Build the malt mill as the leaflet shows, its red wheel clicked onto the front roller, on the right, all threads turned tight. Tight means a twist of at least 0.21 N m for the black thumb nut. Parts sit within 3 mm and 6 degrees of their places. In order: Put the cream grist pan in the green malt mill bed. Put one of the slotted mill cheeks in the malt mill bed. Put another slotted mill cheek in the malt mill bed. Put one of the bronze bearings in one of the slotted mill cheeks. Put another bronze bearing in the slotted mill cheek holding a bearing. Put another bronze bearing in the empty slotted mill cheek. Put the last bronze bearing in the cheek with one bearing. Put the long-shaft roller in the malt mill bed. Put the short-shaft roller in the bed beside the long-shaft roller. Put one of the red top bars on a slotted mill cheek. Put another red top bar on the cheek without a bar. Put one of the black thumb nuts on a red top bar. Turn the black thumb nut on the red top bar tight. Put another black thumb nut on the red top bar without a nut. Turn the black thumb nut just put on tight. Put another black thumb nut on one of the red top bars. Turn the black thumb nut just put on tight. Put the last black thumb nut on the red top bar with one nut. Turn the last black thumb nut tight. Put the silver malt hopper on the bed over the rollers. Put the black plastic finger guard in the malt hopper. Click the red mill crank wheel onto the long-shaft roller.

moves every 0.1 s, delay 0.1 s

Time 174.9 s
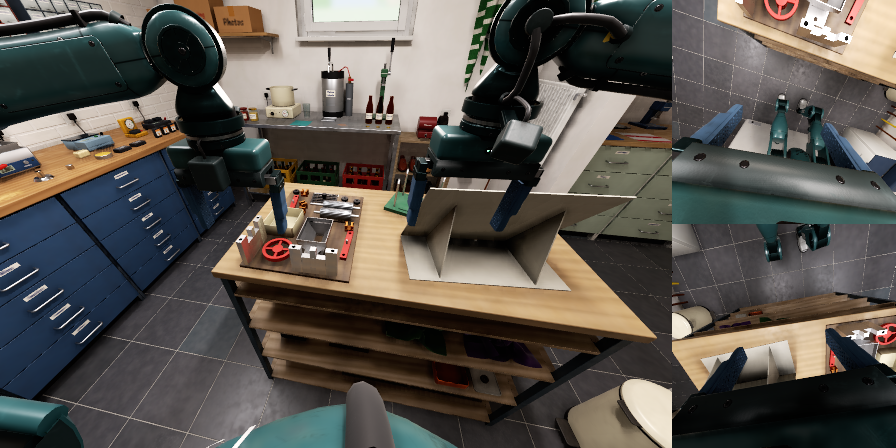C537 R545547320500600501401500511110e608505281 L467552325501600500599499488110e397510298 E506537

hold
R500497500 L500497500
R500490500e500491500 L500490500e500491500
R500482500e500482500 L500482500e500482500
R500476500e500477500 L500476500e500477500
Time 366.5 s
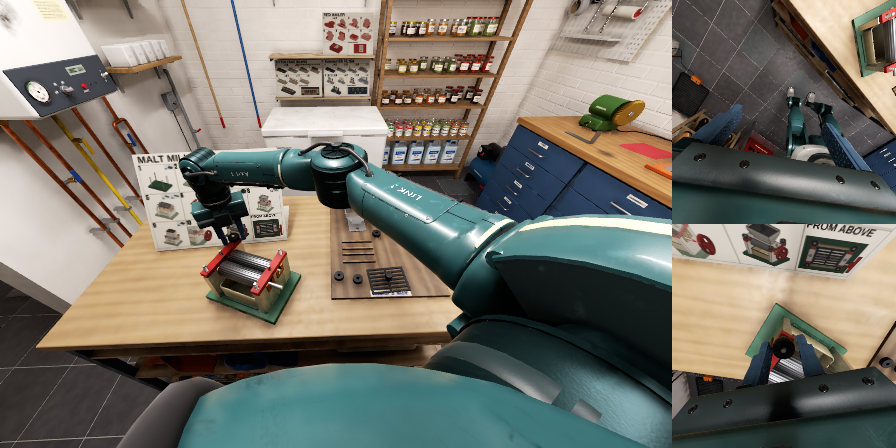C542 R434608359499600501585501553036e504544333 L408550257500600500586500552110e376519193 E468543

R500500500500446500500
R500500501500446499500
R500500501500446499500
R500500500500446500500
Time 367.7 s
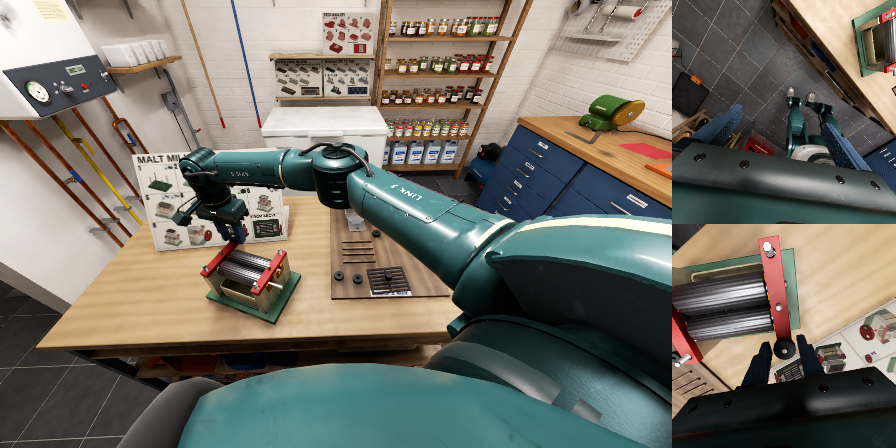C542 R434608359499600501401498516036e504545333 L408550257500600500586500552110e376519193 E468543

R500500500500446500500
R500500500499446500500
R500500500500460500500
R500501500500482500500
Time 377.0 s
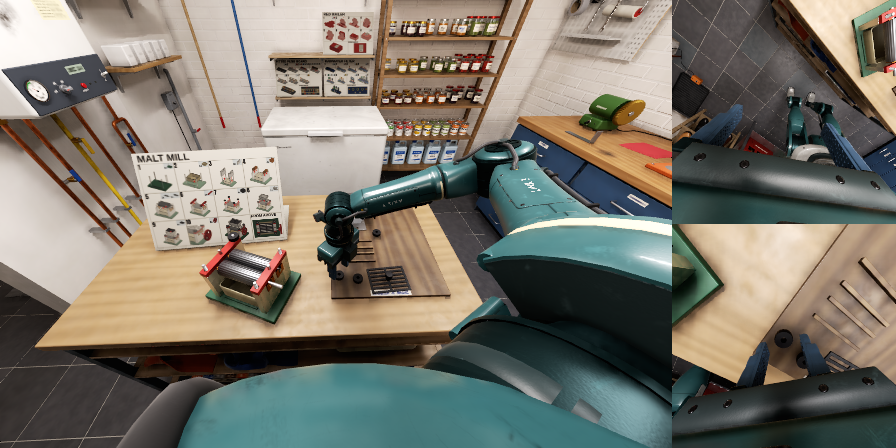C542 R504627348500600500564500577044e574547341 L408549257500600500586500552110e376519193 E468543

R501505499500499500500
R501510498
R501512499500499499500
R500512499
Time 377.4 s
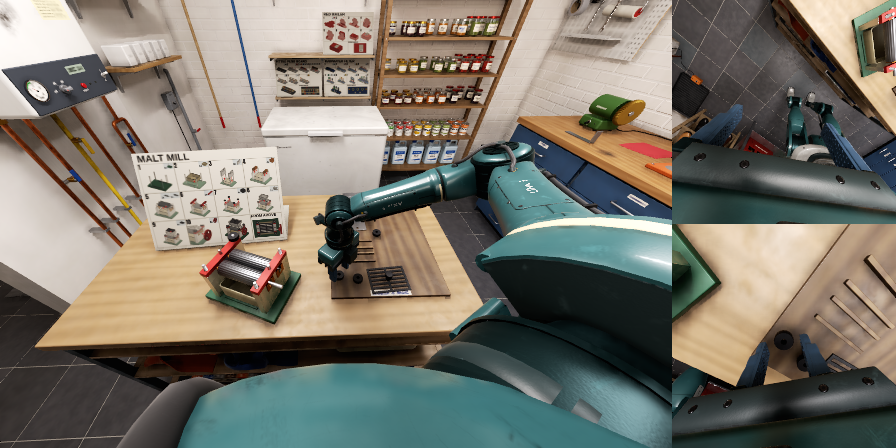C542 R504630347500600500563500578044e574548341 L408549257500600500586500552110e376519193 E468543

R500511499
R500509500
hold
hold
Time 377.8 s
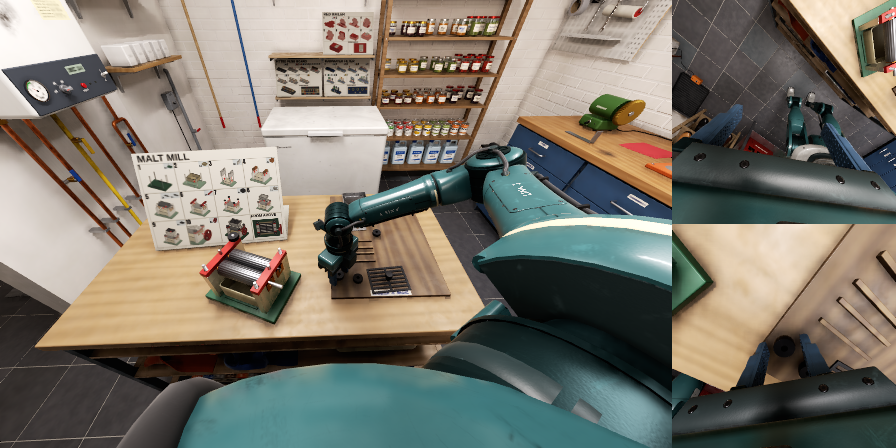C542 R504634347501600500563500578044e572550341 L408549257500600500586500552110e376519193 E468543

R500500500500500500460
R500500500500500500460
R500500500500500500460
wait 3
R500500500500500500460
R500500500500500500467
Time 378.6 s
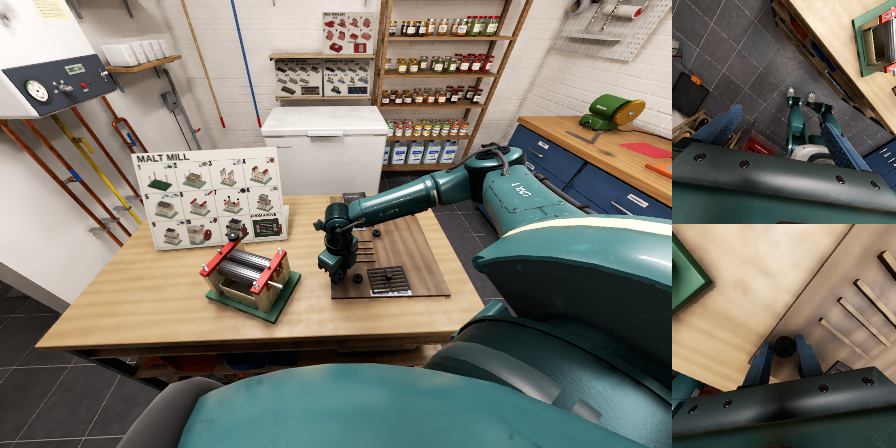C542 R504634347500600500562500578029e572550341 L408549257500600500586500552110e376519193 E468543

hold
hold
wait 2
R500494500
R500486500500499500500
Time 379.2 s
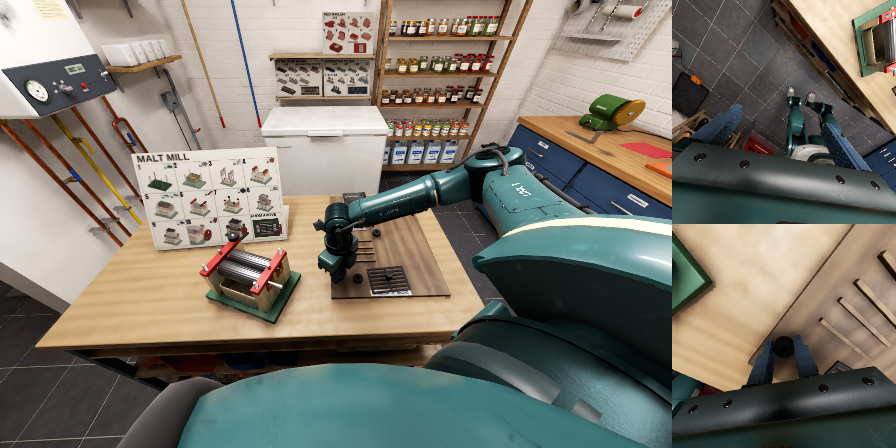C542 R504634347501600500562500578027e572550341 L408549257500600500586500552110e376519193 E468543

R499477500500494500500
R497472499500488500500
R495469497499481500500
R492467497499476500500e499485502
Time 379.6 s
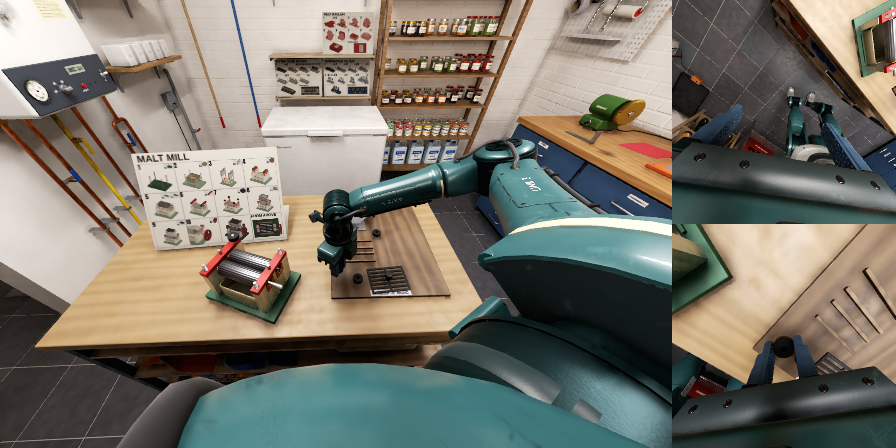C542 R503624347500600501552499585027e574546341 L408549257500600500586500552110e376519193 E468543

R489469495499473500500e495485503
R486472493500471500500e490487504
R483476492500471501500e489490504
R482480491499472500500e485491505
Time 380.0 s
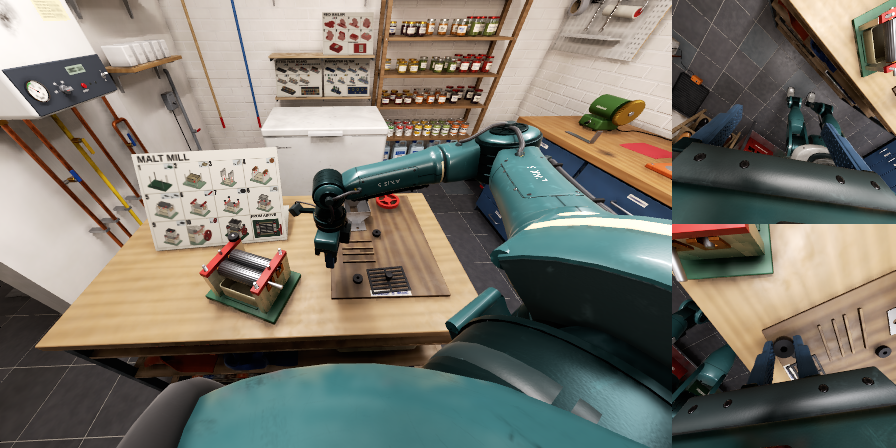C542 R498611344500600501513499599027e572540342 L408550257500600500586500552110e376519193 E468543

R481483491499472500500
R481485490500472500500
R480486489500472501500
R479488489500471501500
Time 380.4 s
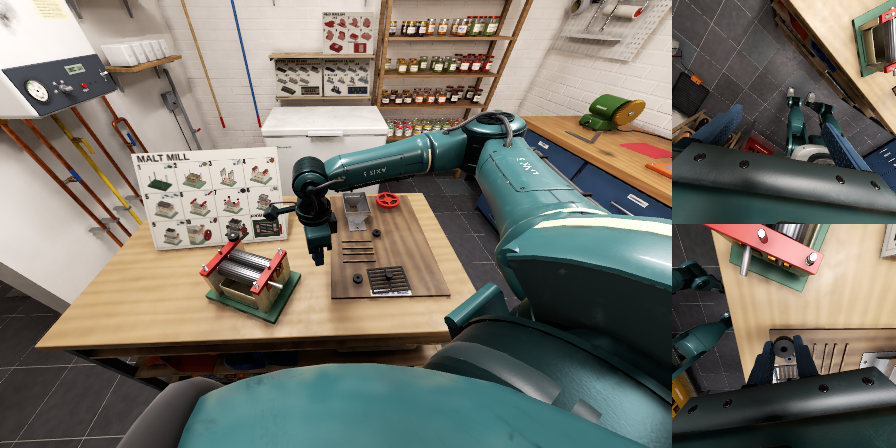C542 R490604340500600500471500596027e565537344 L408549257500600500586500552110e376519193 E468543

R478491489500471500500
R477492489500472500500
R476492488500472500500
R476493487500472501500
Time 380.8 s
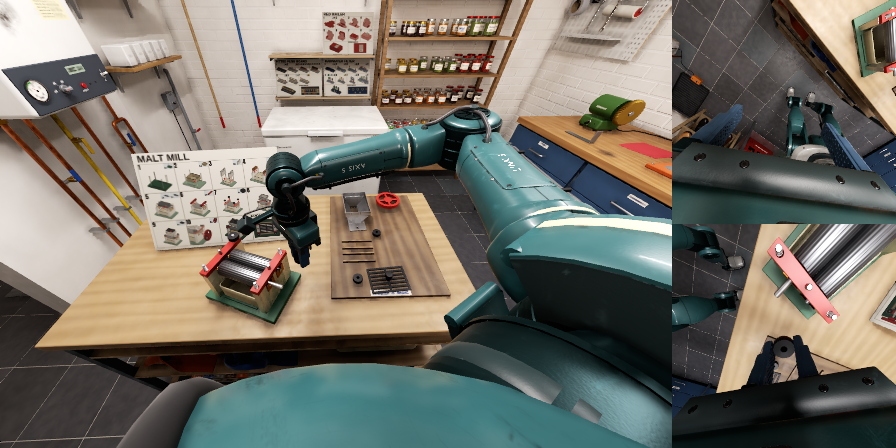C542 R480599335500600500434499575027e555536346 L408549257500600500586500552110e376519193 E468543

R475493486500471501500e474493500
R474494486500472500500e471494499
R472494486500473500500
R471496485499474500500
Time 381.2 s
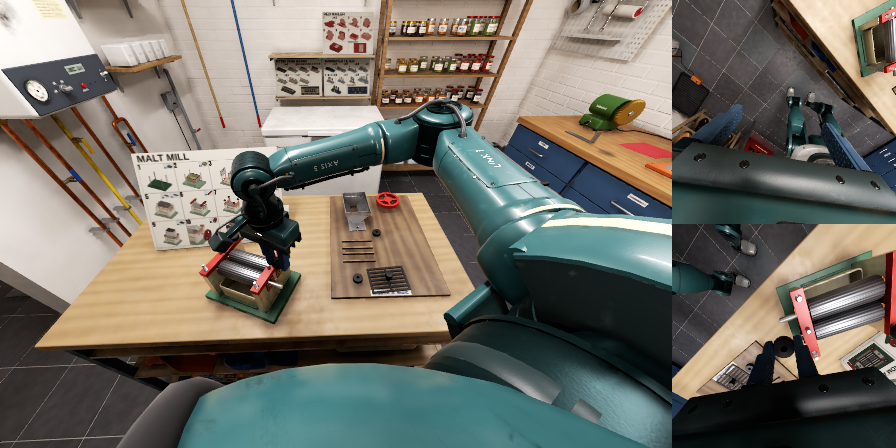C542 R469597329500600501409499540027e544533346 L408549257500600500586500552110e376519193 E468543

R473499485500478501500
R477503487500483501500
R486506492500490500500
R494508497500495500500
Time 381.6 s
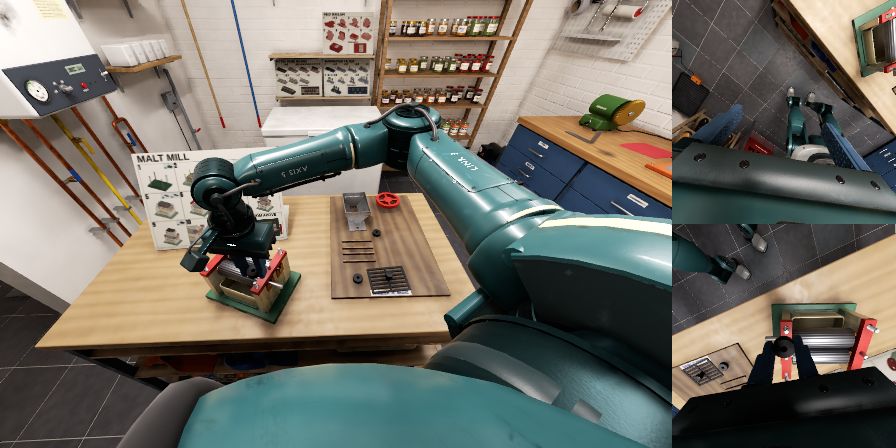C542 R458597323499600500401499511027e531534344 L408549257500600500586500552110e376519193 E468543

R499506500
R500503500
R500500500500500500500
hold
R500500500
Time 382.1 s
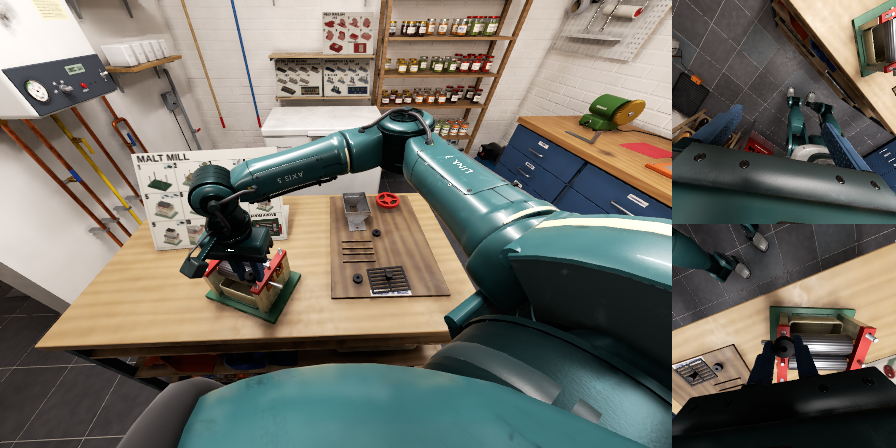C542 R458599323499600500400499509027e529535344 L408549257500600500586500552110e376519193 E468543

R500503500
R501505500
R501506500
R500505500
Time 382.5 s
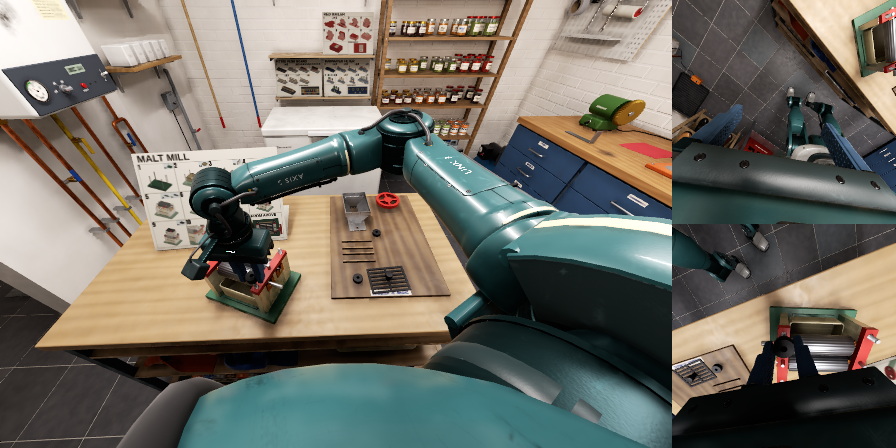C542 R458600323499600500400499509027e529536344 L408549257500600500586500552110e376519193 E468543

R500505499
R500505499501500500500
R500505500
R500505500
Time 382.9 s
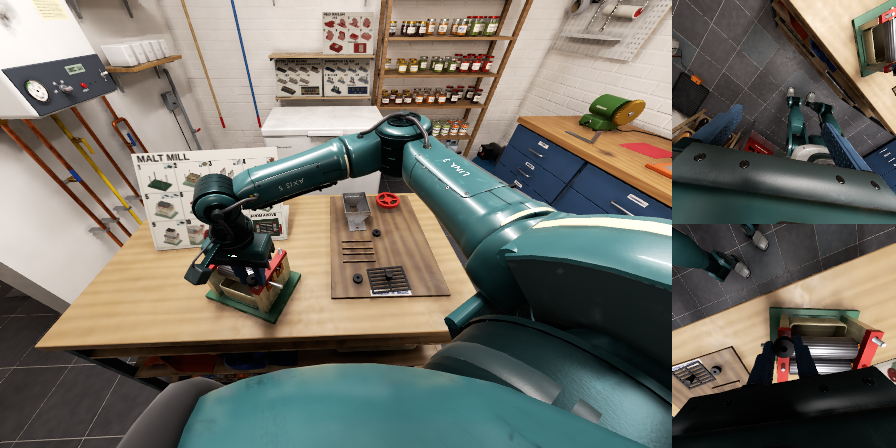C542 R458602323499600501400499509027e529537344 L408549257500600500586500552110e376519193 E468543

R500505500
R500506500
R500506500
R500505500
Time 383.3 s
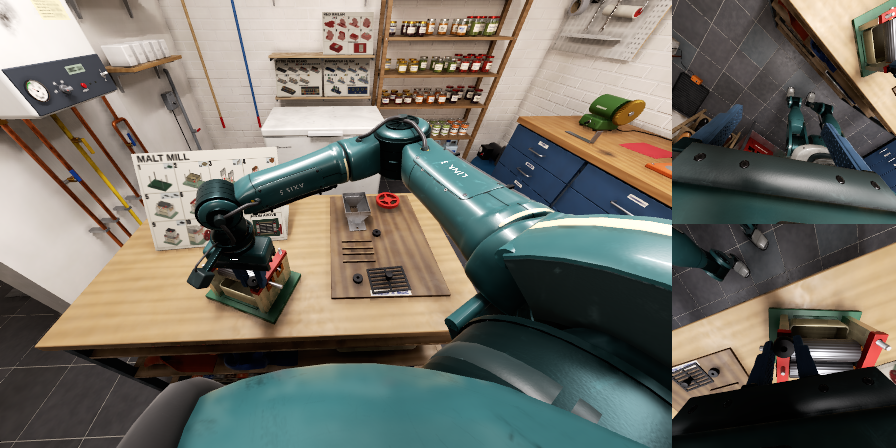C542 R458605323499600501400499509027e529538344 L408549257500600500586500552110e376519193 E468543

R500503500
hold
R500501500
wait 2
R500501500500521500500
R501501500500543500500
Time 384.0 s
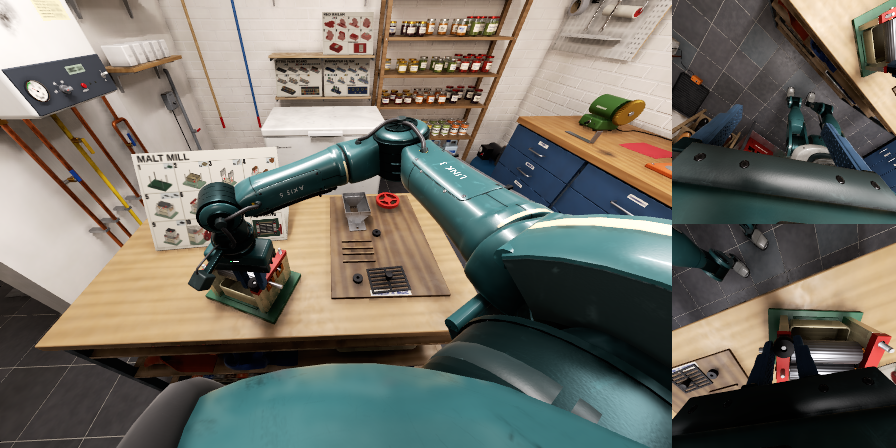C542 R458606323499600501400499509027e529539344 L408549257500600500586500552110e376519193 E468543

R501501500500552500500
R500501500500553500500e500500500
R500501500500552500500
R500501500500552500500
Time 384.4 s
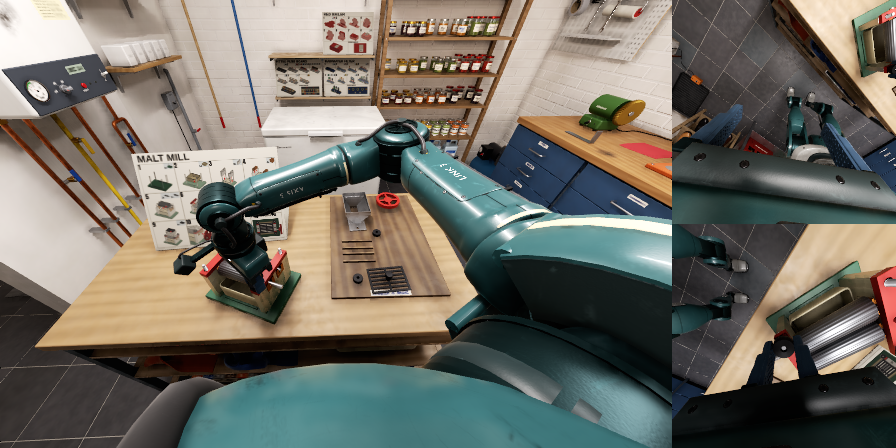C542 R458606323499600501429499571027e529540344 L408550257500600500586500552110e376519193 E468543

R500501500500553500500
R500501500500552500500
R500501500500552501500e500500500
R500501500501552501500
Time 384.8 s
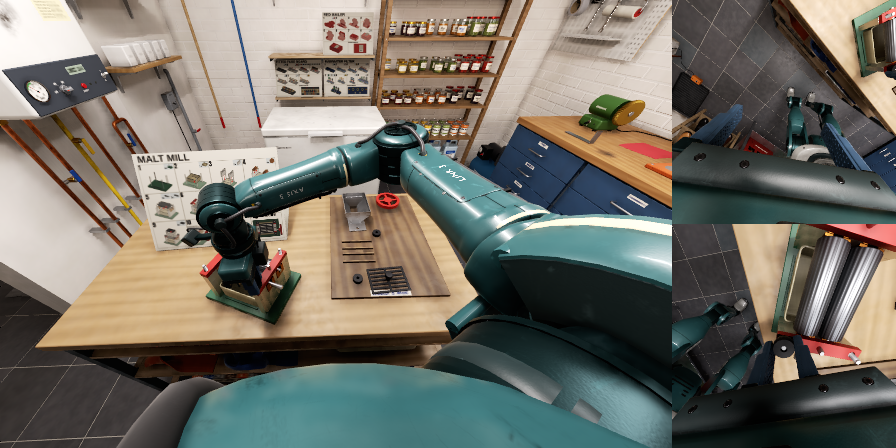C542 R458606323500600501499499600027e529541344 L408550257500600500586500552110e376519193 E468543

R500501500501552500500
R500501500500553500500
R500501500500553500500
R500501500501552500500
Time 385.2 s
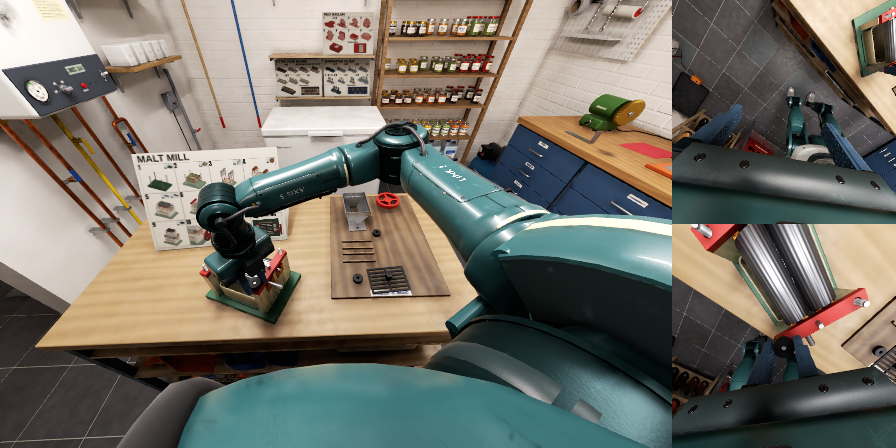C542 R458606323499600500570500571027e529541344 L408550257500600500586500552110e376519193 E468543

R500501500501552500500e500500500
R500501500500552500500
R500501500500552500500
R500501500500552500500
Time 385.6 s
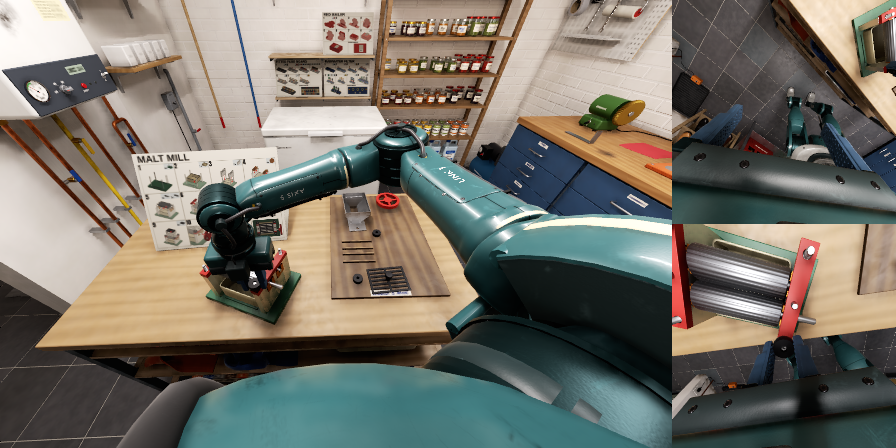C542 R458606323499600501600501502027e529542344 L408550257500600500586500552110e376519193 E468543

R500501500500552500500
R500501500500549500500e500501500
R500501500500531500500
hold
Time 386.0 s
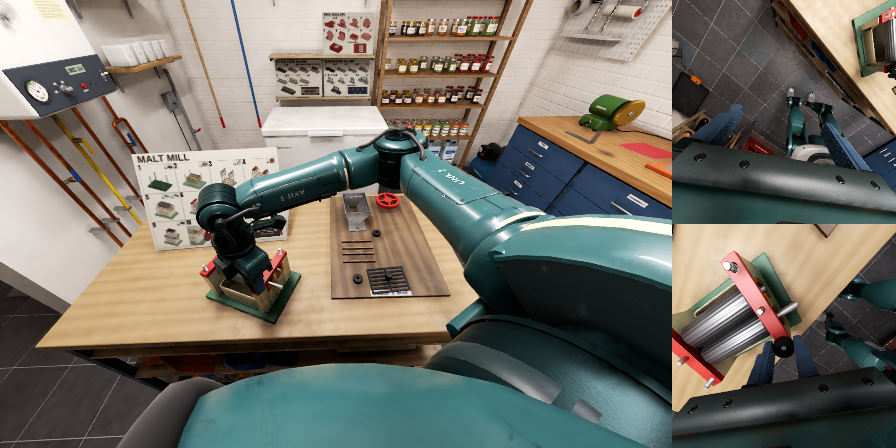C542 R458606323499600500574501432027e529543344 L408550257500600500586500552110e376519193 E468543

R500501500500502500500
hold
hold
R500501500500499500510
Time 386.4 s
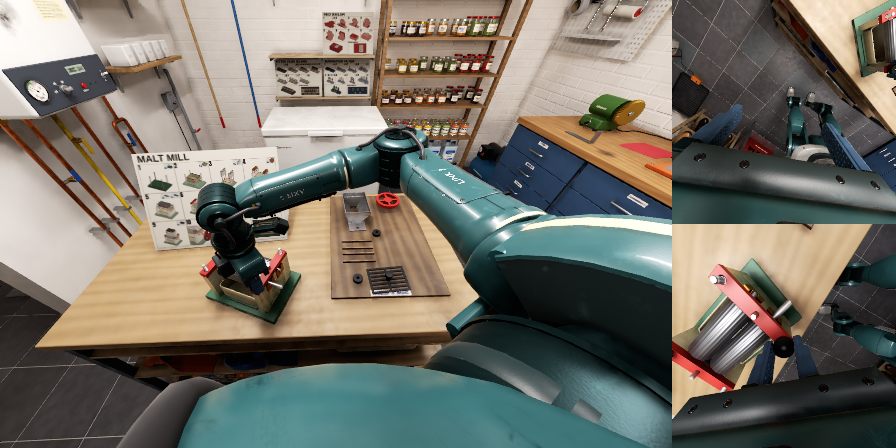C542 R457606323499600501566501425027e529542344 L408550257500600500586500552110e376519193 E468543

R500501500500499500509
hold
hold
R500500500500496500500
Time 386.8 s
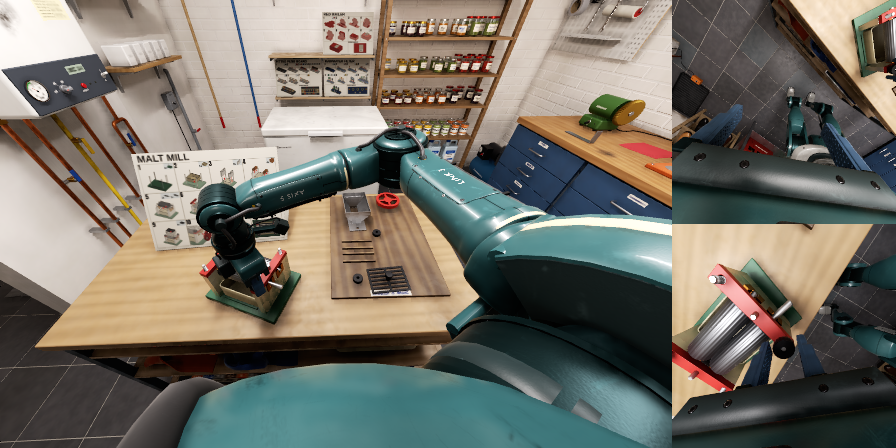C542 R458606323499600501567501425036e529543344 L408550257500600500586500552110e376519193 E468543

R500500500500478500500
R500500500500459500500
R500500500500449500500
R500500500500447500500
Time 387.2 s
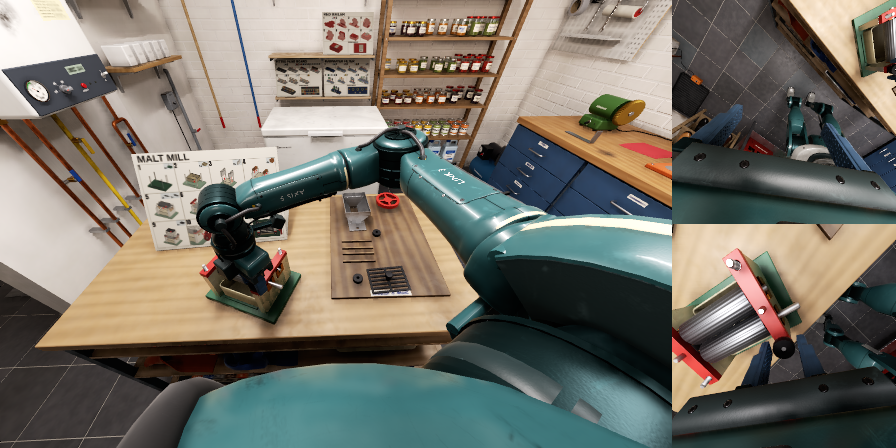C542 R458606323499600501587501450036e529542344 L408550257500600500586500552110e376519193 E468543

R500500500500447500500
R500500500500447500500
R501500500500447499500e499495500
R501500500500447499500
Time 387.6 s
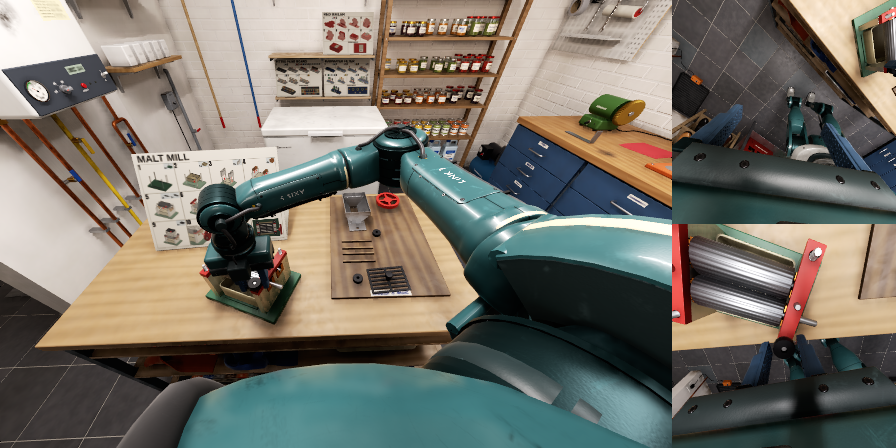C542 R458606323499600501596501527036e529542344 L408550257500600500586500552110e376519193 E468543

R500500500500447500500
R500500500500447500500
R500500501500446500500
R500500500499446500500
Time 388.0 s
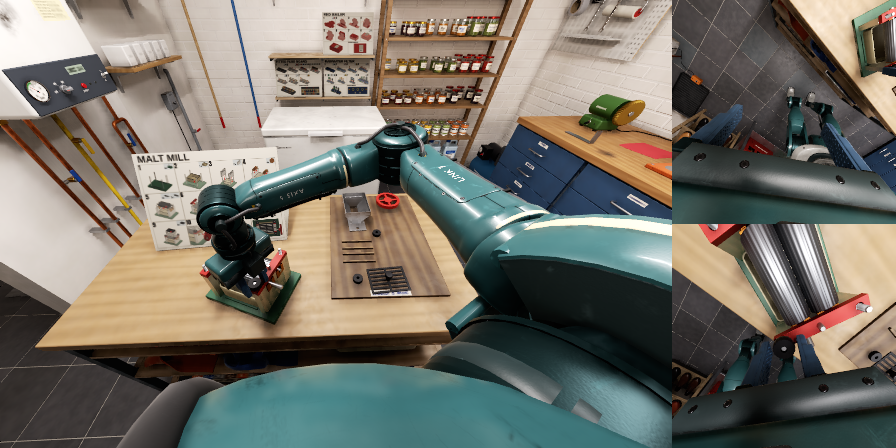C542 R458606323500600501549499587036e529541344 L408550257500600500586500552110e376519193 E468543

R500500500499447500500
R500500501500448500500
R500500501500447500500
R500500500500447500500
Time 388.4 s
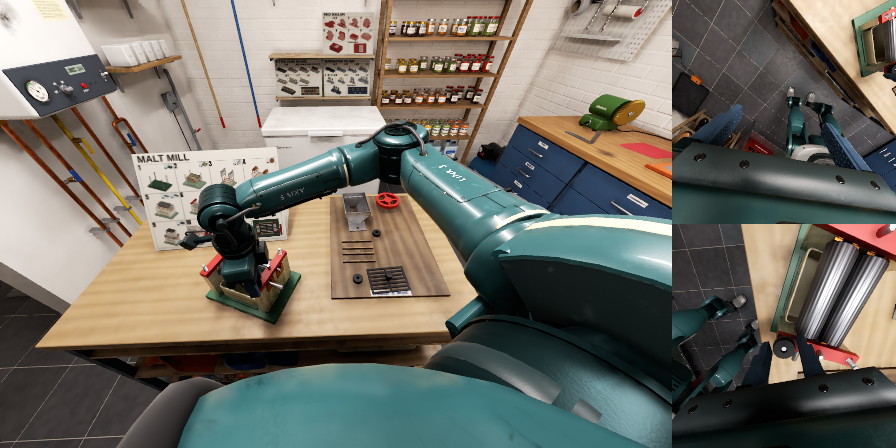C542 R458606323499600501472499596036e529540344 L408550257500600500586500552110e376519193 E468543

R500500500500447499500e499495500
R500500500500447499500
R499500500500447500500
R499500501499447500500
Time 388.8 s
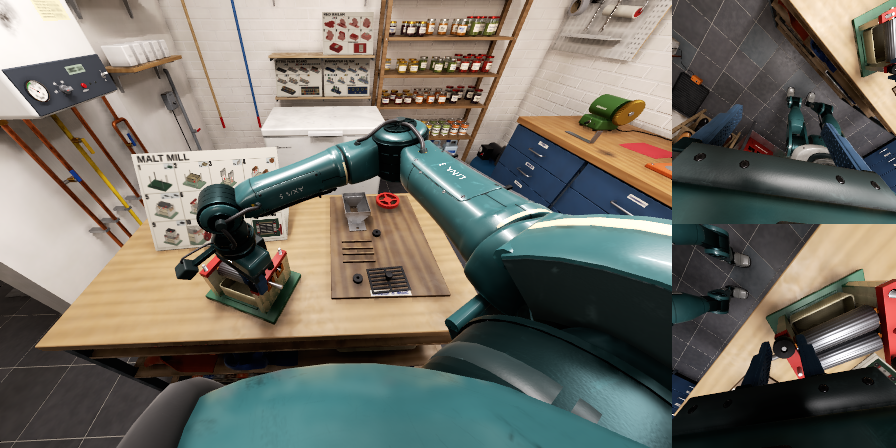C542 R458606323500600501412499547036e528539344 L408550257500600500586500552110e376519193 E468543

R500500501500447500500
R500500500500447500500
R500500499500447499500
R499499500500447499500
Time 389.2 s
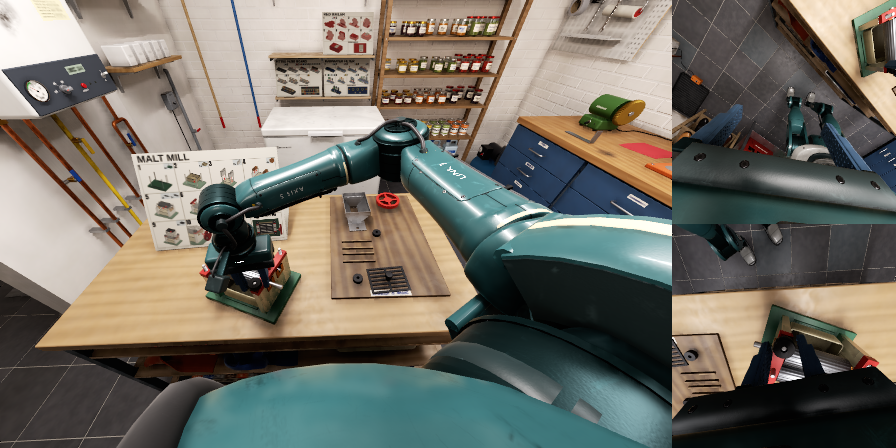C542 R458606323499600501405499470036e529539344 L408550257500600500586500552110e376519193 E468543

R499500500500447500500
R500500500500447500500
R501500500500446500500
R500500500500450499500
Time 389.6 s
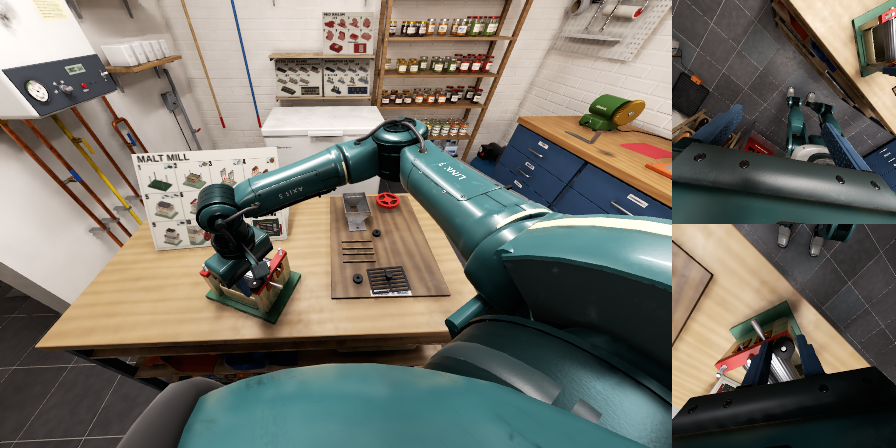C542 R457606323499600501454501411036e528539344 L408550257500600500586500552110e376519193 E468543

R500500500500469499500
R500500500500489500500
R500500500
R500500500500500500465
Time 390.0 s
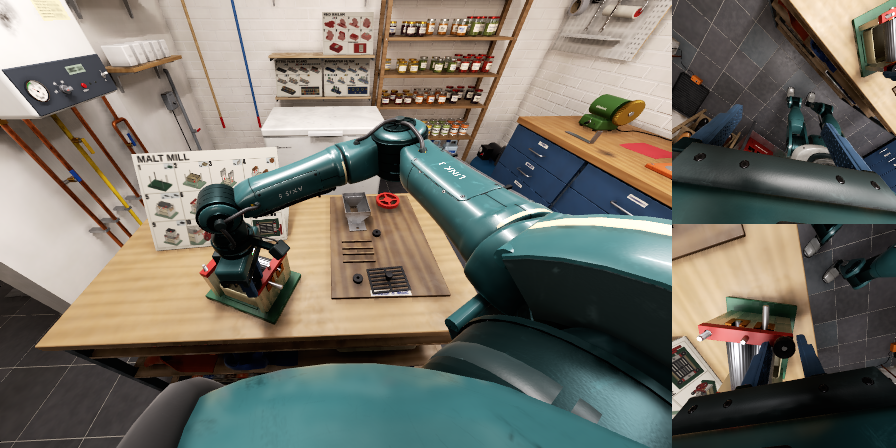C542 R458606323500600501501501400036e528539344 L408550257500600500586500552110e376519193 E468543

hold
hold
hold
R500500500500504500500
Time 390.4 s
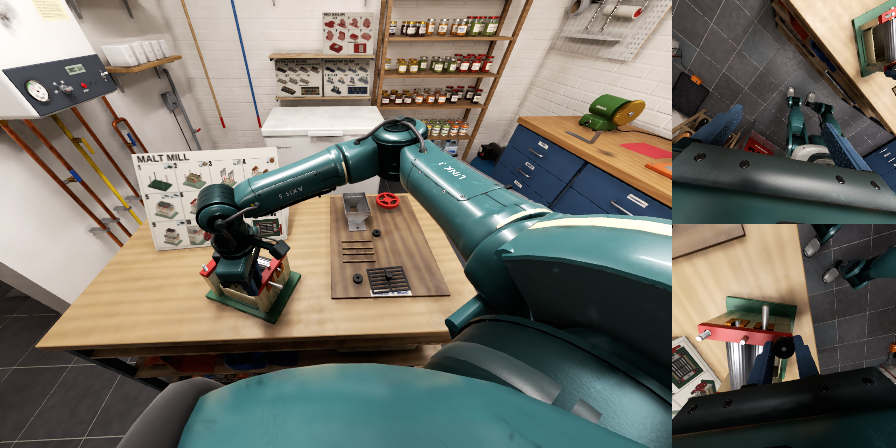C542 R458606323500600501501501400027e528539344 L408550257500600500586500552110e376519193 E468543

R500500500500523500500e499497500
R500500501500542500500
R500500501500551500500
R500500501500553501500
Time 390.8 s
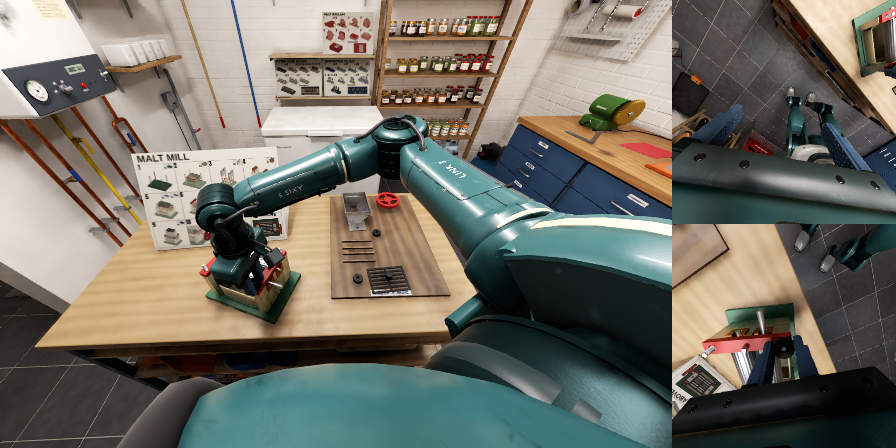C542 R458606323500600501469501405027e528538344 L408549257500600500586500552110e376519193 E468543

R500500501500553501500
R500500501500553500500
R500500501501554500500
R500500501501554500500e500499500
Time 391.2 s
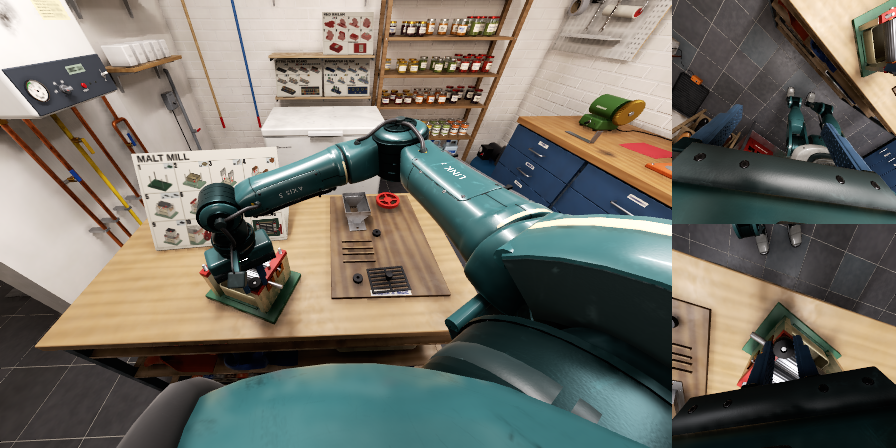C542 R458606323500600500411500455027e528539344 L408549257500600500586500552110e376519193 E468543

R500500501501553501500
R500500500501553501500
R500500500500553500500
R500500500500553500500e499498500
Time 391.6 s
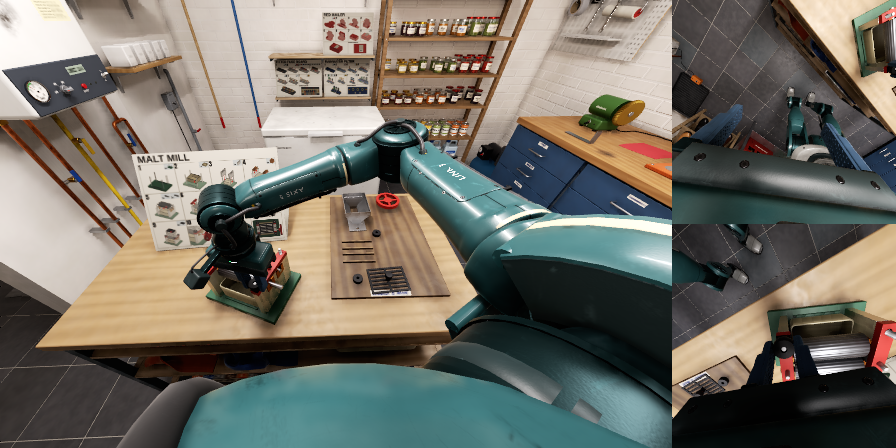C542 R458607323500600501405499532027e529540344 L408550257500600500586500552110e376519193 E468543

R501500500501553500500
R501500500501553500500
R500500500501553500500
R500500500501553500500
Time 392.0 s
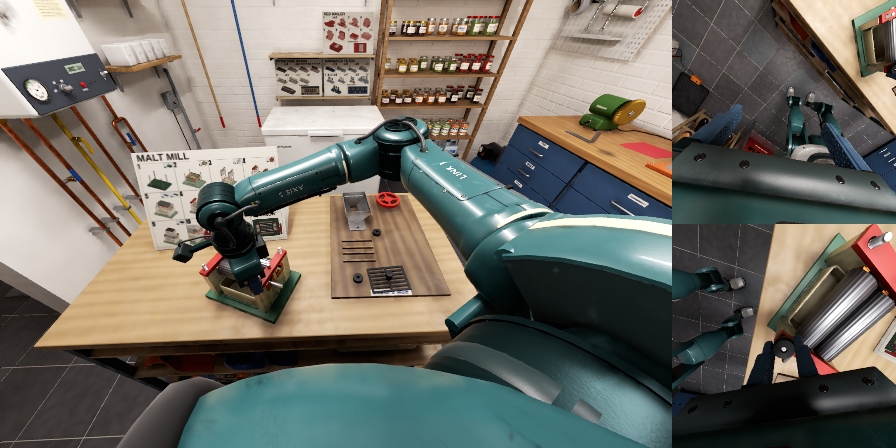C542 R458606323500600500457500590027e529539344 L408549257500600500586500552110e376518193 E468543

R500500500501554500500
R500500500501554500500
R500500500501553500500
R500500500501553500500
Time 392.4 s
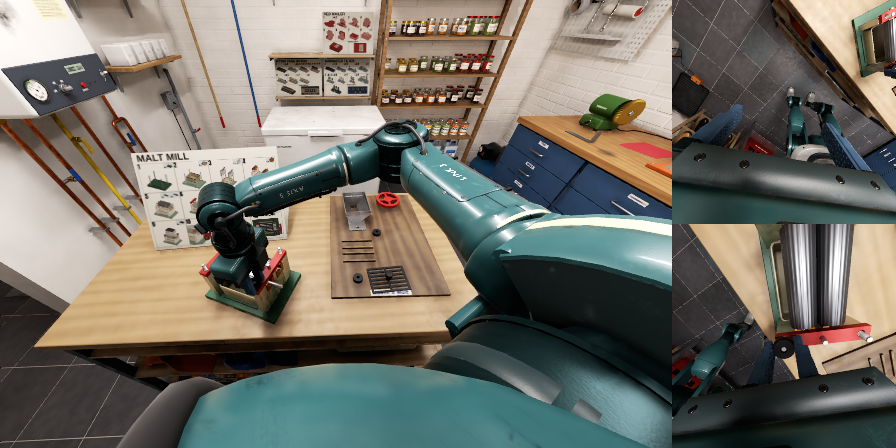C542 R458606323500600500534500594027e529540344 L408549257500600500586500552110e376519193 E468543

R500500500501553500500
R500500500501553500500
R500500500501553500500e499498500
R500500500501553500500
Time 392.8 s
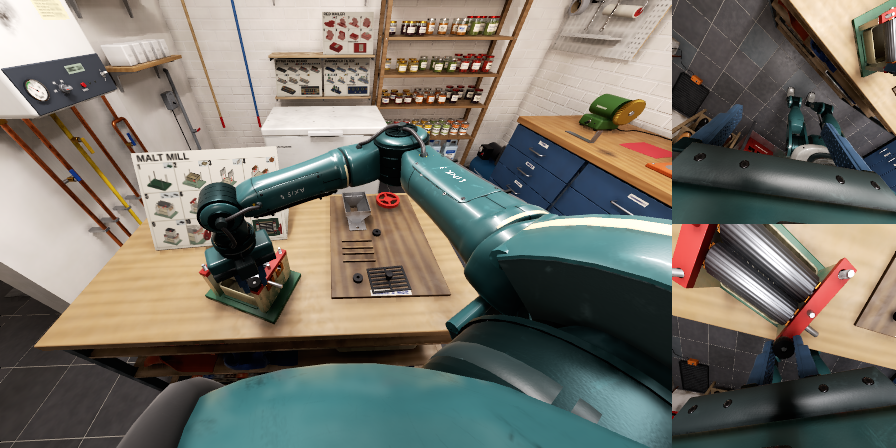C542 R458606323499600500591501542027e529541344 L408549257500600500586500552110e376519193 E468543

R500500500501553500500
R500500500500553500500
R500500500500554500500
R500500500500550500500
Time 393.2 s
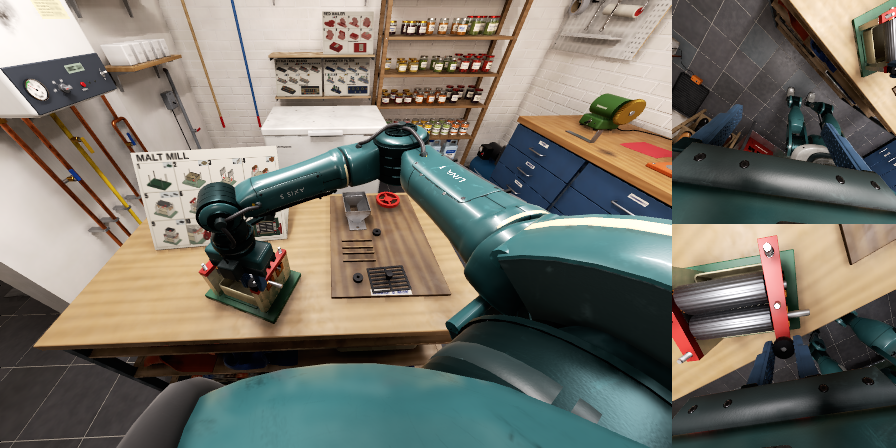C542 R458606323499600501594501465027e529541344 L408549257500600500586500552110e376518193 E468543

R500500500500531500500
R500500500500511500500
R500500500500502500500
hold
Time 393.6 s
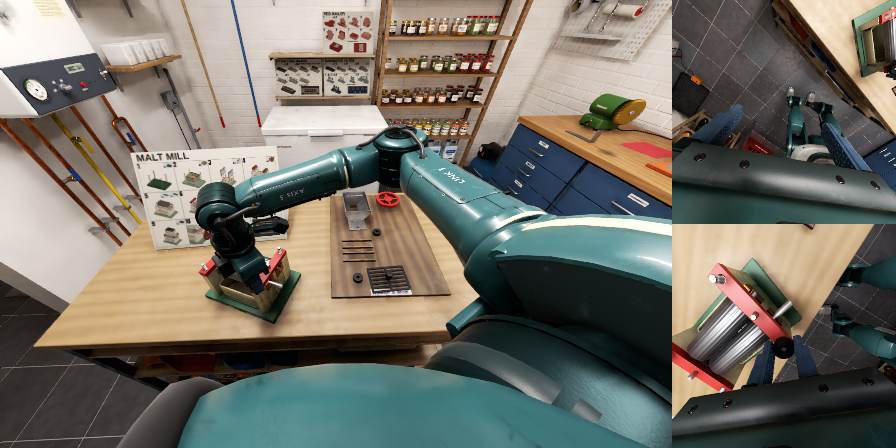C542 R458606323499600501567501425027e529542344 L408549257500600500586500552110e376518193 E468543

R500500500500500500510
R500500500500500500508
hold
hold
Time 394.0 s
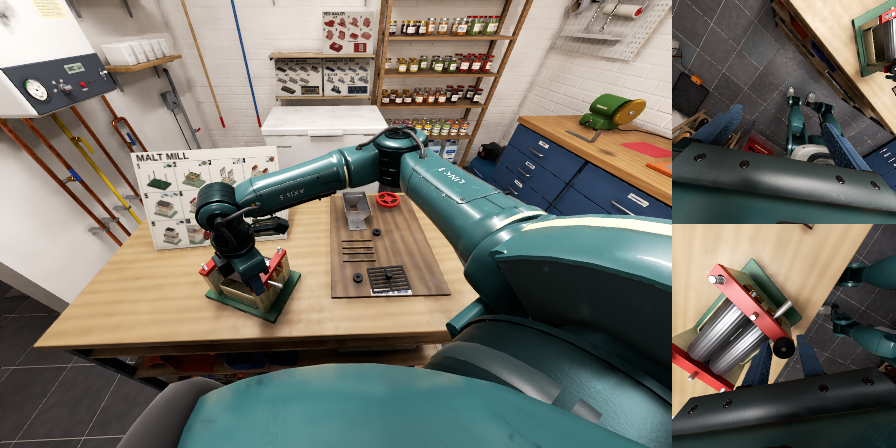C542 R458606323499600501566501425035e529542344 L408549257500600500586500552110e376518193 E468543

R500500500500496500500
R500500500500478500500
R500500500500458500500
R500500500500449500500e500496500
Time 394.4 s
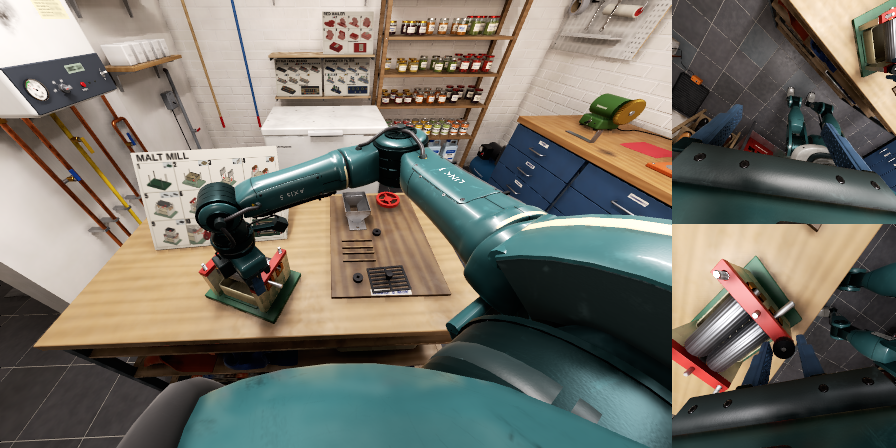C542 R458606323499600501576501435035e529542344 L408549257500600500586500552110e376518193 E468543

R500500500500447500500
R500500500500447499500
R501500500500447499500
R501500500500447500500
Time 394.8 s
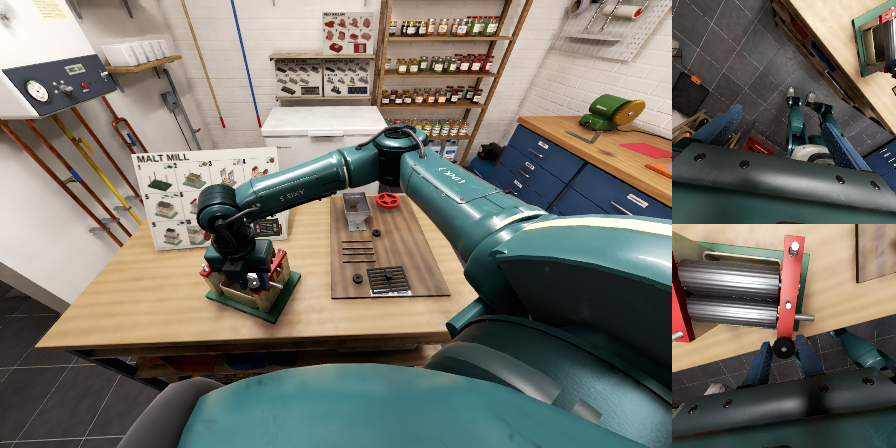C542 R457607323500600501600500507035e529542344 L408550257500600500586500552110e376519193 E468543

R501500500500447500500
R500500500500447500500
R500500500499447500500
R500500500499447500500e499494500
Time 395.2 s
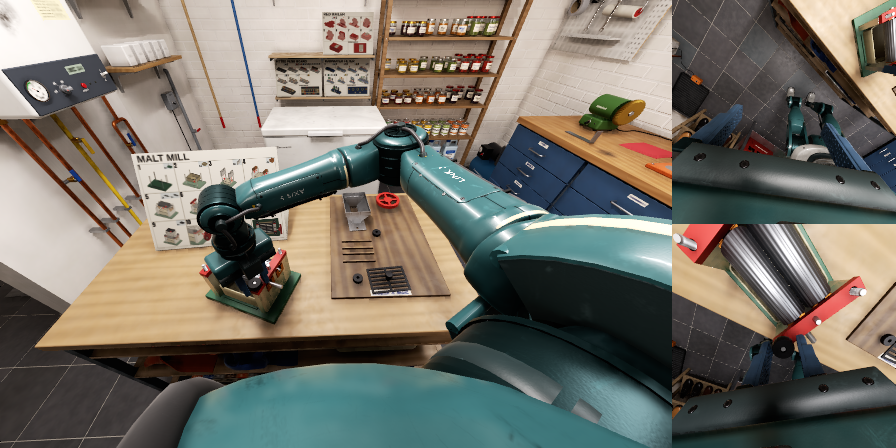C542 R458606323499600501565500576035e529541344 L408549257500600500586500552110e376519193 E468543

R500500501500447500500
R500500500500447500500
R500500500500446500500
R500500501500446500500
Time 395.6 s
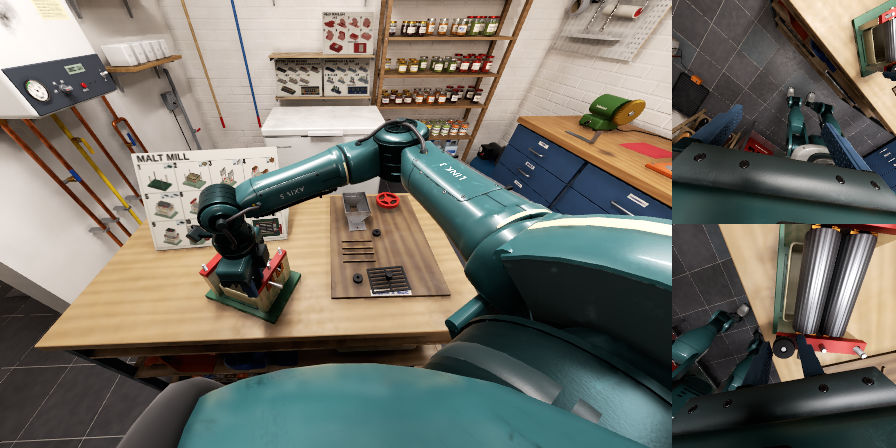C542 R458606323499600501492499600035e529539344 L408549257500600500586500552110e376519193 E468543

R500500501500447500500
R500500501500447499500
R499499500500447499500
R499499500500447500500
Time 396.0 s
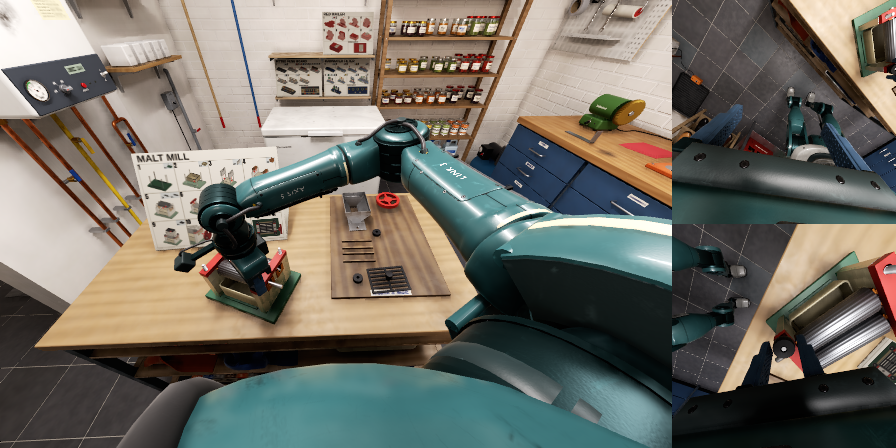C542 R458606323500600501423499563035e529539344 L408549257500600500586500552110e376519193 E468543

R500500500500447500500
R500500500500447500500
R500500500499447499500
R499500500499447499500
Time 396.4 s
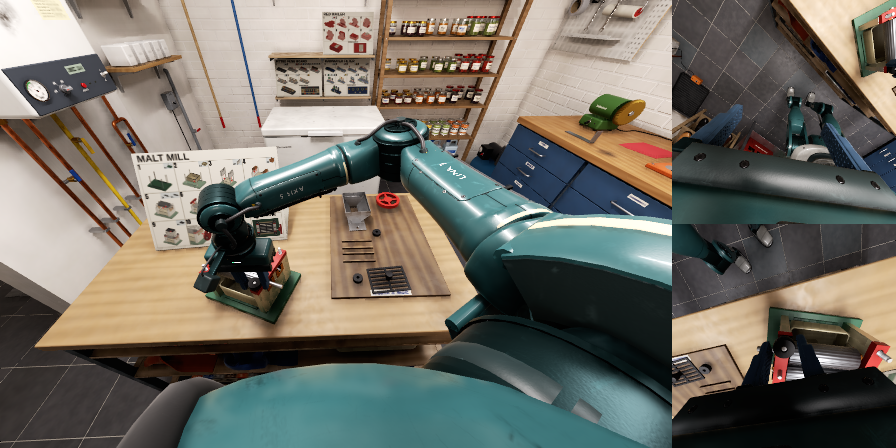C542 R458606323499600501401499490035e529539344 L408549257500600500586500552110e376519193 E468543

R499500500500447500500e499495500
R500500500500447500500
R500500499500447500500
R500501499500447499500
